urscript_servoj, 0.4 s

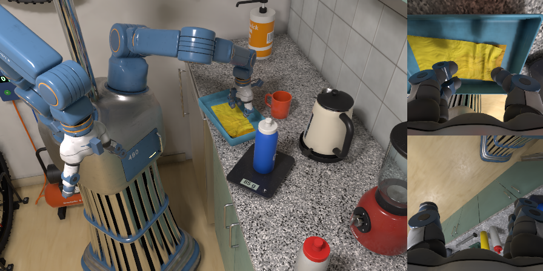R joints 5 1 -3 115 -22 64 -88, 360 -300 1263, 0 0 -100, 0 100 0, 115, tips 0 -72 116, 15 70 117, -15 70 117. L joints -21 78 -82 117 84 58 57, 354 384 987, -1 0 -100, 89 -46 -1, 49, tips 0 37 115, 15 -36 117, -15 -35 117. Torso joints 343. Camera 878 -595 1826, -44 61 -66, 83 56 -3
servoj([0.0924, 0.0099, -0.0490, 1.9991, -0.3875, 1.1125, -1.5425]) # right
rq_move(0) # right
set_thumb([0.000, -0.072, 0.116]) # right
set_index([0.015, 0.070, 0.117]) # right
set_middle([-0.015, 0.070, 0.117]) # right
servoj([-0.3581, 1.3599, -1.4378, 2.0481, 1.4666, 1.0119, 0.9908]) # left
rq_move(145) # left
set_thumb([0.000, 0.037, 0.115]) # left
set_index([0.015, -0.036, 0.117]) # left
set_middle([-0.015, -0.035, 0.117]) # left
set_torso([0.343])

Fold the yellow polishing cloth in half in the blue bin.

servoj([-0.2922, 1.4122, -1.3444, 1.9842, 1.5501, 0.9505, 0.9966]) # left
rq_move(163) # left
set_thumb([0.000, 0.034, 0.116]) # left
set_index([0.015, -0.032, 0.118]) # left
set_middle([-0.015, -0.032, 0.118]) # left
